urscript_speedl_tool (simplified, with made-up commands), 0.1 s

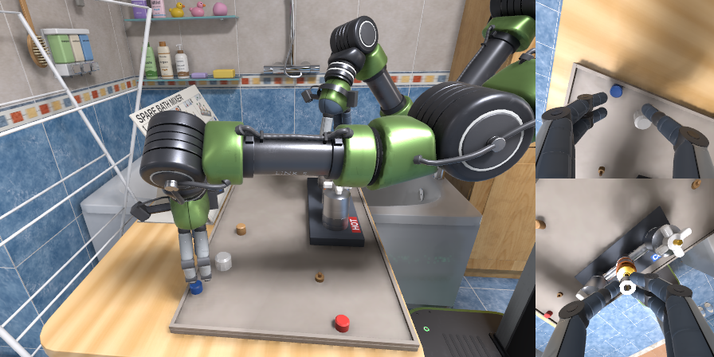R 142 237 642, 3 100 1, 62 -2 78, 11, tips 0 -13 145, 12 15 146, -12 15 147. L -126 345 406, 0 100 0, -20 0 98, 46, tips 0 32 145, 12 -32 147, -12 -31 146. Base. Camera 406, -1 43 90, 100 3 0

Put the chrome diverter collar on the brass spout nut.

right: speedl(in_tool([0.000, 0.000, 0.000, 0.00, 0.00, 0.00]), a=5)
right: rq_move(255)
right: set_thumb([0.000, 0.000, 0.000])
right: set_index([0.000, 0.000, 0.000])
right: set_middle([0.000, 0.000, 0.000])
left: speedl(in_tool([0.000, 0.000, 0.000, 0.00, 0.00, 0.00]), a=5)
left: rq_move(160)
left: set_thumb([0.000, 0.000, 0.000])
left: set_index([0.000, 0.000, 0.000])
left: set_middle([0.000, 0.000, 0.000])
set_base([0.000, 0.000, 0.00])
